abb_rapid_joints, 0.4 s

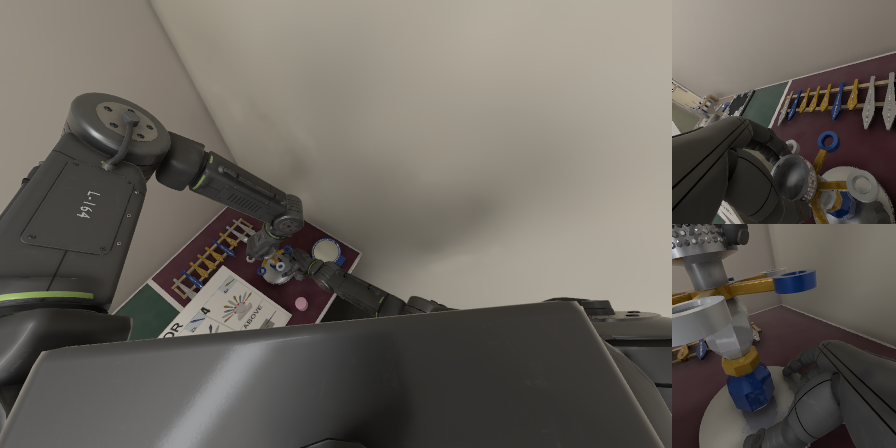R joints 10 0 -54 56 13 -3 59, 389 149 26, -5 77 -64, 100 7 0, 47, tips 19 -1 105, 16 81 106, 5 37 61, -8 34 54, -18 33 49. L joints 91 13 -142 101 88 -76 -170, 386 177 168, 0 0 -100, 21 -98 0, 39, tips 12 -11 104, 20 -63 106, 5 -63 105, -8 -34 48, -18 -34 43. Torso joints 908. Base. Head -5 61. Camera 117 -5 781, 48 -4 -87, -9 -100 0
T_ROB_R: MoveAbsJ [9.7,-0.4,-53.7,56.2,13.1,-3.2,58.5], vmax, fine, tool0;
T_ROB_R: g_MoveTo 46.9;
T_ROB_R: Set_thumb [18.6,-0.6,105.1];
T_ROB_R: Set_index [15.8,80.9,105.6];
T_ROB_R: Set_middle [5.2,36.8,61.4];
T_ROB_R: Set_ring [-8.0,34.4,53.9];
T_ROB_R: Set_little [-18.0,33.4,49.1];
T_ROB_L: MoveAbsJ [91.5,12.9,-141.8,101.2,87.7,-75.8,-170.0], vmax, fine, tool0;
T_ROB_L: g_MoveTo 38.9;
T_ROB_L: Set_thumb [11.9,-11.3,104.4];
T_ROB_L: Set_index [19.9,-62.9,105.5];
T_ROB_L: Set_middle [5.2,-62.6,105.2];
T_ROB_L: Set_ring [-7.8,-34.2,48.3];
T_ROB_L: Set_little [-18.0,-34.3,43.3];
Set_torso [908.3];
Set_base [0.0,0.0,0.0];
Set_head [-4.9,60.9];

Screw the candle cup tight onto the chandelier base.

T_ROB_R: MoveAbsJ [10.0,-0.7,-54.0,55.1,13.1,-3.1,58.6], vmax, fine, tool0;
T_ROB_R: g_MoveTo 46.7;
T_ROB_R: Set_thumb [12.6,-1.4,104.9];
T_ROB_R: Set_index [12.8,78.8,105.6];
T_ROB_R: Set_middle [5.2,36.8,60.6];
T_ROB_R: Set_ring [-8.0,34.4,53.2];
T_ROB_R: Set_little [-17.8,33.4,49.2];
T_ROB_L: MoveAbsJ [91.4,13.2,-141.4,100.7,88.7,-76.0,-169.8], vmax, fine, tool0;
T_ROB_L: g_MoveTo 40.1;
T_ROB_L: Set_thumb [11.9,-10.1,104.4];
T_ROB_L: Set_index [19.9,-64.3,105.5];
T_ROB_L: Set_middle [5.2,-63.9,105.4];
T_ROB_L: Set_ring [-7.5,-34.3,48.1];
T_ROB_L: Set_little [-17.8,-34.4,43.2];
Set_base [0.1,0.0,0.0];
